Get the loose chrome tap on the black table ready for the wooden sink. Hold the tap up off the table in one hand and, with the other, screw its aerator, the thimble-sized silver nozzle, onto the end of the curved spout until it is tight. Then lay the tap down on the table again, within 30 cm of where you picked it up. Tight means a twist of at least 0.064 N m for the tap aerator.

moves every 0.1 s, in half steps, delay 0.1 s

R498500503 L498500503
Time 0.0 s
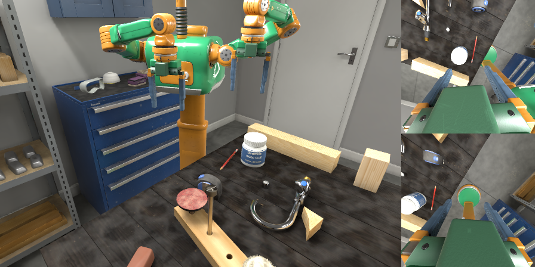C527 R475567421500600499403500525080e432519445 L537555429500600501403500525080e571506466

L499500502
L503500500499498502500
L509500494498494506500
L514504488496490509500e512520507
L519508484495488514500e514526511
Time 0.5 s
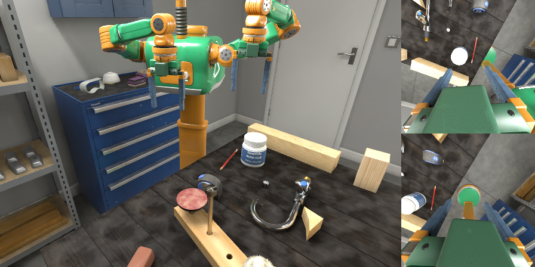C527 R475567421500600499403500525080e432519445 L539555427497600500402497522080e572509466

L523510480495486516500e518534509
L525516476494486518500e519542504
L524524471496486519500e518550499
L520532470497488518500e514552491
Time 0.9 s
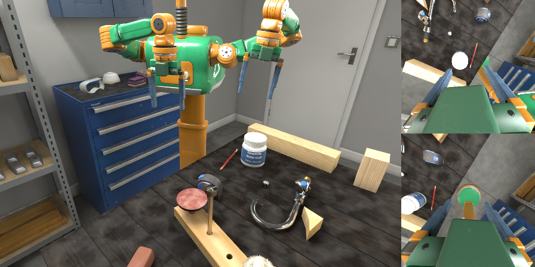C527 R475567421500600499403500525080e432519445 L544559422484599496402485512080e576518467

L517540468501492516500e512556481
L511544466500498513500e508556473
L503548462503502510500e502552461
L496548462503506502500e495540456
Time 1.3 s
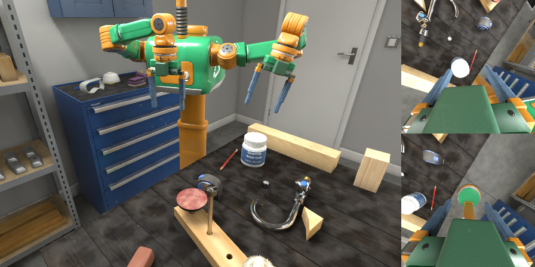C527 R475567421500600499403500525080e432519445 L547567415472596496404473508080e578529462

L494544461502508497500e487530450
Re504500501 L493536460502512491500e483520450
Re506500499 L496528462501512486500e480510450
Re504498501 L500518463498512479500e478496453
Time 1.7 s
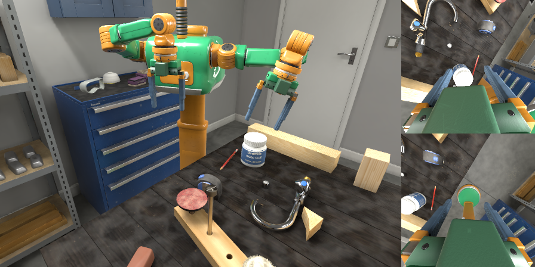C527 R475567421500600499403500525080e432519445 L546576406474597501404474514080e574534451

L506512465498512476500e476490459
L511502468497510478500e478486466
L515496474497508478500e480484473
L516494479496506479500e484480481
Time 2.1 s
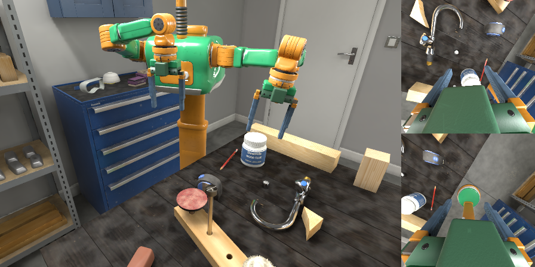C527 R475567421500600499403500525080e432518445 L547579399488599502403487521080e571532445

L514492485496504485500
L509494492497502490500
L504496498
hold
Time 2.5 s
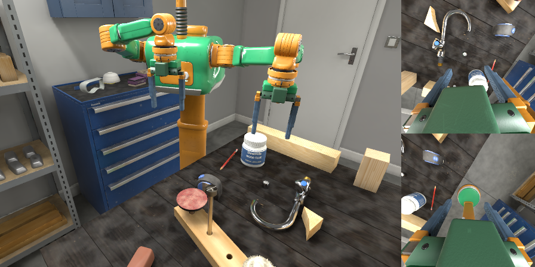C527 R475567421500600499403500525080e432518445 L551578395500600501403499525080e568529442

hold
hold
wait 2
L495500506
hold
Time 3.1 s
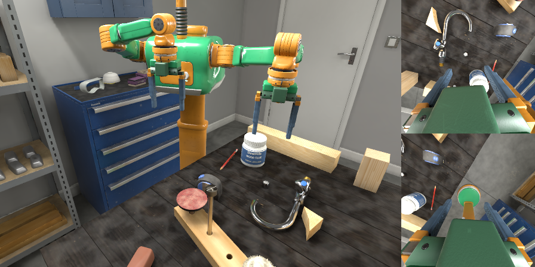C527 R475567421500600499403500525080e432518445 L551577396500600500403500525080e568529442

hold
hold
R498504503 L498502503
R498514503e504516498 L498512503e498512499
R498526503e504532498 L500526503e498528499
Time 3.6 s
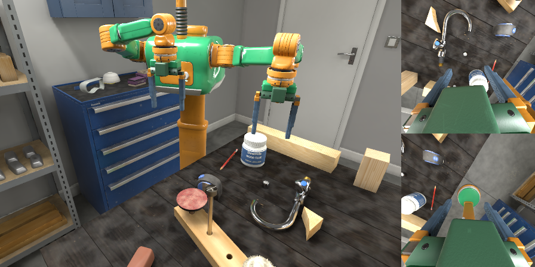C527 R475567421500600499403500525080e431520445 L550578396500600500403499525080e568530442

R500540503e503542500 L500540503e498540499
R499552502e501548498 L498550503e500544500
R498552503e501548498 L498550503e500544500
R498544503e501544498 L498544503e498544499
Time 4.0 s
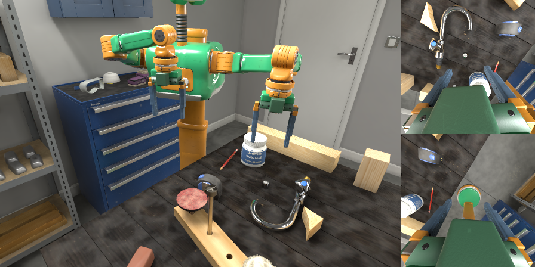C527 R475577421500600500403500525080e431529445 L550587396500600500403499525080e569539443

R499538504e503538500 L498536503e498540499
R499534504e503536500 L498534503e498536499
R498534503e503536500 L499532502e498534499
R498536503e503538500 L499536502e498536499
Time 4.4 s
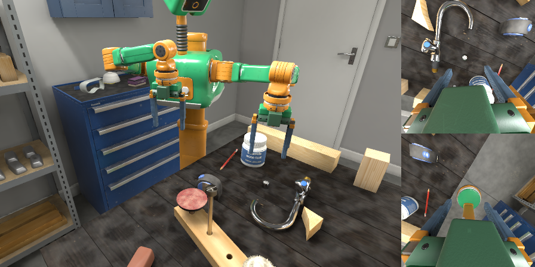C527 R475585421500600499403500525080e431537445 L550595396500600500403499525080e569547443

R499538502e503538500 L498536503e498538499
R499536502e503536500 L498536503e498538499
R498534503e503536500 L499534504e498536499
R499534504e503538500 L499534504e498536499
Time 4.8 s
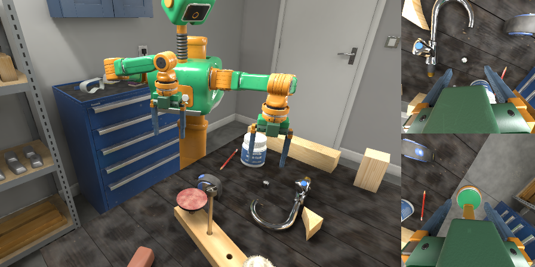C527 R475592421500600499403500525080e431543445 L550602396500600500403499525080e569553443

R499532504e504536501 L498532503e497536498
R498524503e506530502 L499522502e496532495
L499508502
hold
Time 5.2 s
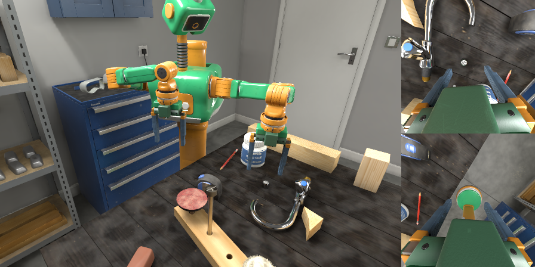C527 R475598421500600499403500525080e432550445 L550609396499600500403499525080e568561442

hold
hold
hold
L501508498498500499464
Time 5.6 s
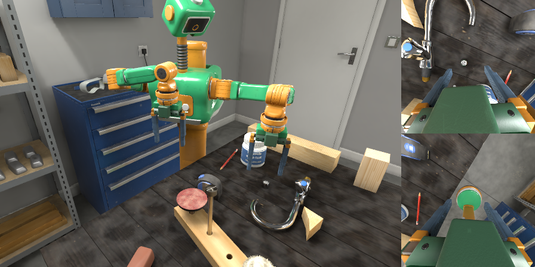C527 R475598421500600499403500525080e432550445 L550609396500600500403499525080e568560442

L504518495
L506532492
L506540489
L504540491
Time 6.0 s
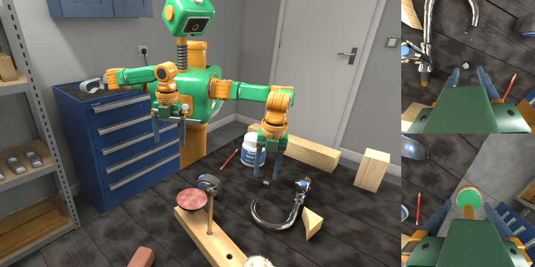C527 R475598421500600499403500525080e432550445 L552615394500600500403500525044e568562442

L503534492
L501522498
L499510502
L499504502
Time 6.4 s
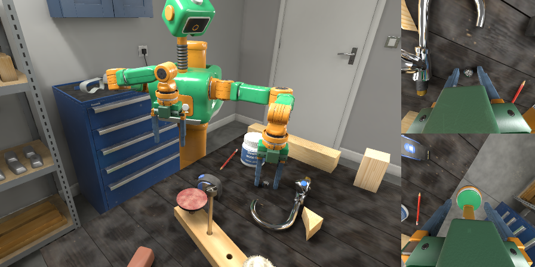C527 R475598421500600499403500525080e432550445 L552620393500600500403500525044e568563442

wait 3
L498498503500500500460
L498498503500500500460
L498500503500500500460
hold
hold
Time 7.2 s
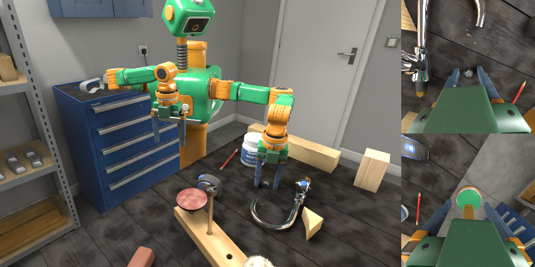C527 R475598421500600499403500525080e432550445 L552621393500600500403500525044e568563441

hold
L499498502500500500471
hold
hold
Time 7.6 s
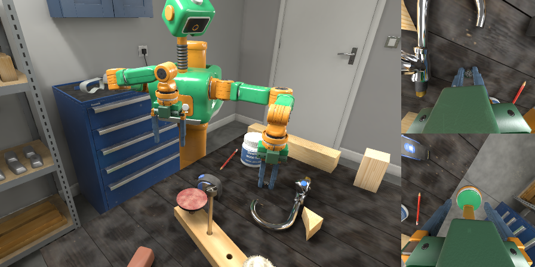C527 R475598421500600499403500525080e432550445 L552620392500600500403500525021e568563441

hold
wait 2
R490500503498496499500 L497486508
R479500504497490500500e479494504 L493474512
R461500506496482499500e460488510 L478462516498498499500
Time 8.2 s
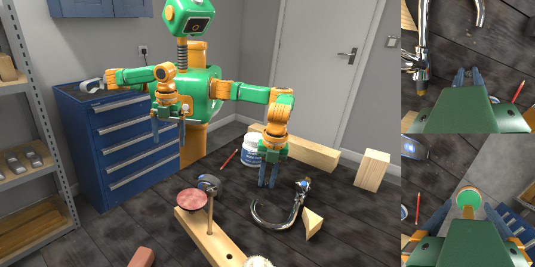C527 R473598421500600498402500522080e429550446 L552618393500600500403500525021e568563442

R447500507493476500500 L460460520501496498500
R434500508493472500500 L435468523501492498500
R428500509493468500500 L414480525502490501500
R428500509492466501500 L399492524502488501500
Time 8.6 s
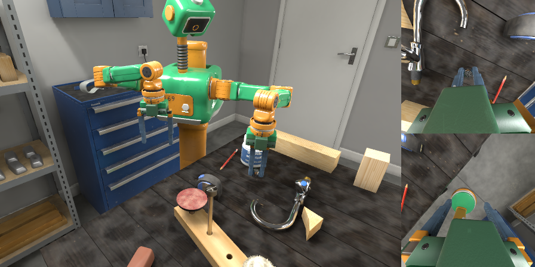C527 R460598422501600493400502502080e416550450 L539611397501600499402501520021e566561440

R431500508492466501500 L394498525502486501500
R434500508493468500500 L392500524500486503500e457486460
R440500507494472501500 L392500524500488503500e450482460
R455498506494480501500 L389500524500488503500
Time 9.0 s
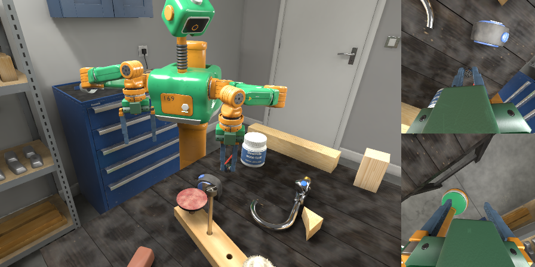C527 R447598424504599488402501479080e403553456 L517611402502600499401502510021e558558432

R472500504496486502500 L389502524500486503500
R488500503 L397508520500486503500
L405514516500488503500
L427524510500492503500
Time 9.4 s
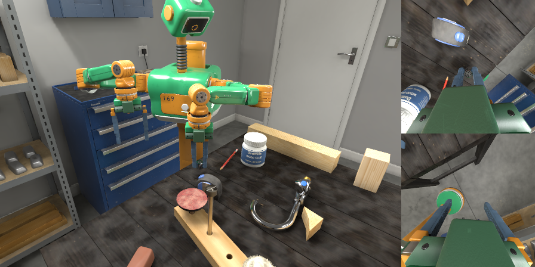C527 R443598424504599486404500473080e400553458 L496612406502600499400502501021e543556424

L449534501500496503500
L472536497
L488532496500498503500
L497522498
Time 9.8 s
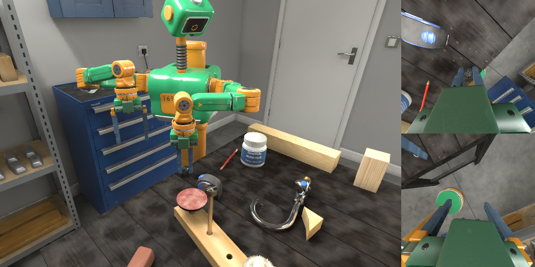C527 R443598424504599486404500473080e400553458 L489619406501600500400501499021e537560422

L500512500
hold
hold
hold
L500502503500500500517
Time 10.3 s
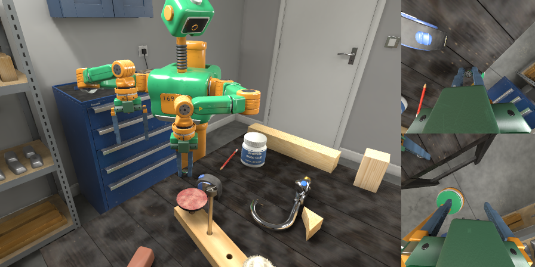C527 R443598424504599486404500473080e400553458 L489621406500600500400500499021e537560422

hold
hold
hold
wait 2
R499500502500500500464 L502488504500500500490
